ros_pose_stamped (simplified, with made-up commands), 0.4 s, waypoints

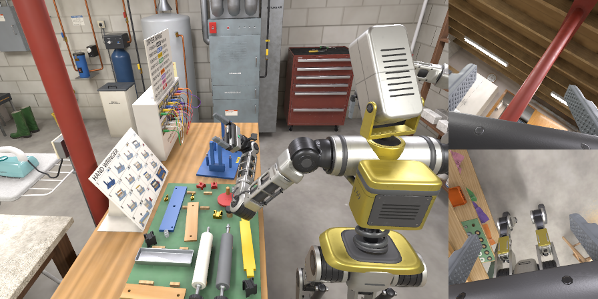R 395 -80 361, 0 0 -100, 0 -100 0, 110. L 269 525 363, -35 64 68, 91 7 41, 110. Base. Camera -704 384 833, 86 10 -50, 9 -99 -4
right_pose: {position: {x: 0.3952, y: -0.0803, z: 0.3609}, orientation: {x: -1.000, y: 0.000, z: 0.000, w: 0.000}}
right_gripper: {position: 0.1100}
left_pose: {position: {x: 0.2685, y: 0.5253, z: 0.3625}, orientation: {x: -0.096, y: -0.389, z: -0.675, w: 0.620}}
left_gripper: {position: 0.1100}
base: {forward: 0.0000, left: 0.0000, turn_left: 0.000}

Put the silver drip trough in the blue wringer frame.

right_pose: {position: {x: 0.3951, y: -0.0801, z: 0.3610}, orientation: {x: -1.000, y: 0.000, z: 0.000, w: 0.000}}
left_pose: {position: {x: 0.1453, y: 0.5822, z: 0.3399}, orientation: {x: -0.048, y: -0.634, z: -0.397, w: 0.662}}
base: {forward: 0.0002, left: 0.0000, turn_left: 0.000}
